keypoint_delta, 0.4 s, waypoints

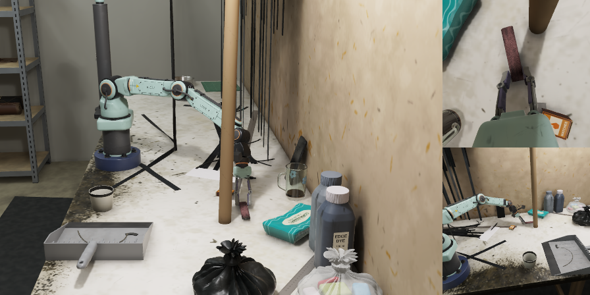R 65 661 1512, 3 85 -53, -100 0 -6, 25. Camera 686, 0 31 95, 100 0 0

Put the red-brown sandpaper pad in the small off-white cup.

R500476500490501500510501501
